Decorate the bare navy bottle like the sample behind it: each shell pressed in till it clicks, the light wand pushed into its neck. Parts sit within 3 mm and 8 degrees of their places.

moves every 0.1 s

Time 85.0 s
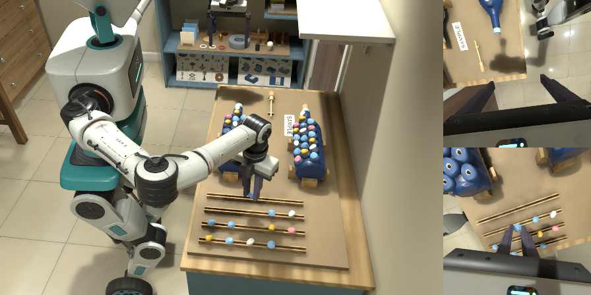C544 R524718431501600500583499444022e471643379 L510685591500600500401500511128e443629624

R485464548500505501500
R483474554500505501500
R482483558500505500500
R482488560500505500500e523487536
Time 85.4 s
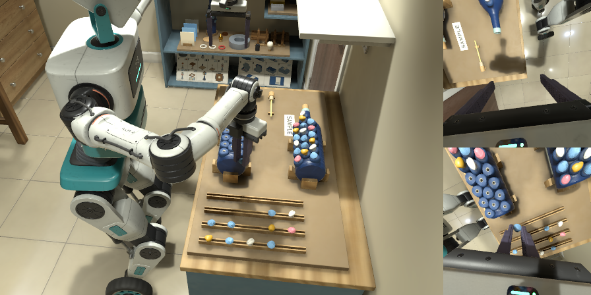C544 R518707451500600499579500439022e479637390 L510685592500600500401500511128e443629624

R481493561501504500500e522488540
R481496560501504500500e520492541
R483498555501504500500e517495541
R485501549501503500500e513496538
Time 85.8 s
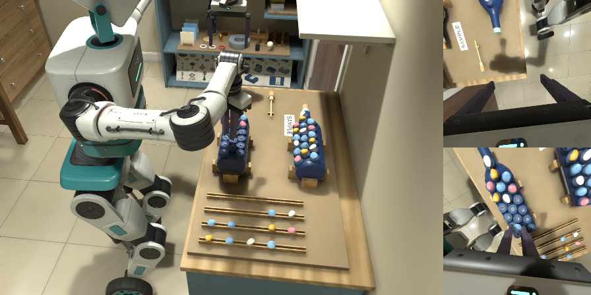C544 R508704481500600499574499433022e488632409 L510685592500600500401500511128e443629624

R489505537501502500500
R493508523
R497508511
R499506503
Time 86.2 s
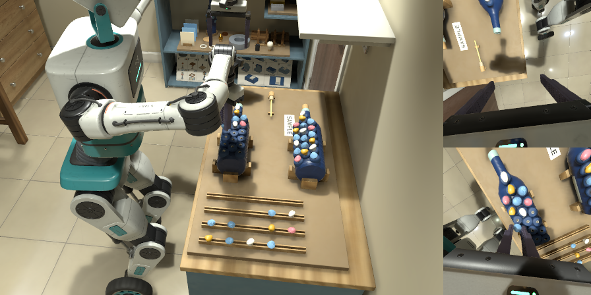C544 R505706492500600500573500431022e491633419 L510685592500600500401500511128e443629624

R500503500
hold
hold
R505504504
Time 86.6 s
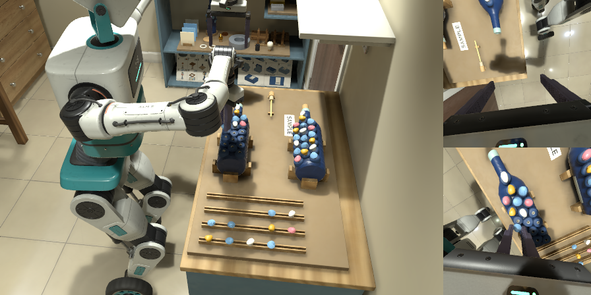C544 R505707492500600500573500432022e491633419 L510685592500600500401500511128e443629624

R508507508
R506508506
R502506502
R500505500
